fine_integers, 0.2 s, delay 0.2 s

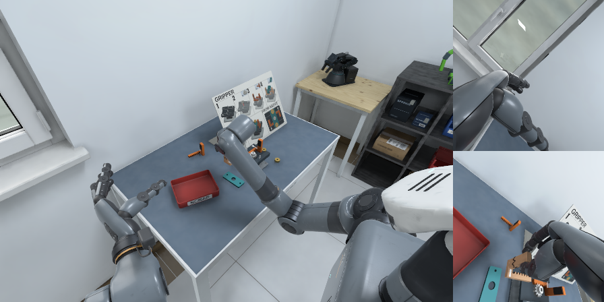R 600 -357 956, 0 -18 -98, 88 -47 8, 5, tips 16 32 123, 25 61 124, 6 45 63, -14 43 56. L 556 69 1204, 40 -92 -1, -91 -39 -14, 96, tips 17 13 122, 29 -106 123, 6 -107 125, -18 -107 121. Camera 198 255 1582, 42 -63 -65, -84 -55 0
59970,-35651,95628,25637,15296,-1416,517,1605,3156,12330,2480,6127,12439,560,4518,6291,-1355,4270,5646,55631,6883,120367,14652,-11241,15956,9600,1684,1261,12196,2906,-10595,12350,560,-10687,12460,-1799,-10704,12098

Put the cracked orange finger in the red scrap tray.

64634,-27578,95611,25626,15298,-1385,0,1958,4635,11913,2385,4693,11897,560,4528,6294,-1339,4235,5678,55588,6832,120391,14647,-11257,15958,9600,1683,1261,12197,2905,-10594,12350,560,-10686,12460,-1799,-10704,12098
